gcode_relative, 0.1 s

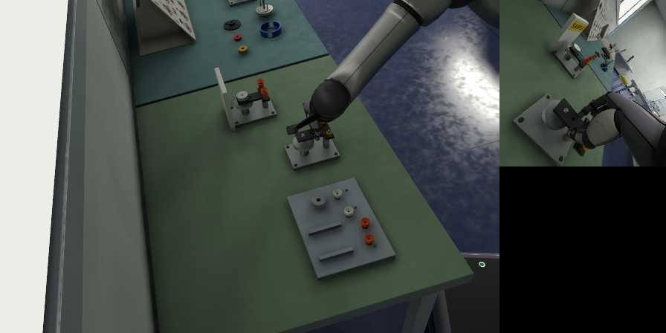R 566 -129 73, -2 -3 -100, 33 -94 2, 12, tips 13 22 104, 14 56 105, 6 38 53, -8 36 47. Base. Camera 516 628 817, 19 -65 -74, -98 -12 -15

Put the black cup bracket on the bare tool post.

G91 G1 X-0.1 Y0.0 Z-1.9 A0.0 B0.0 C0.0 S0.0
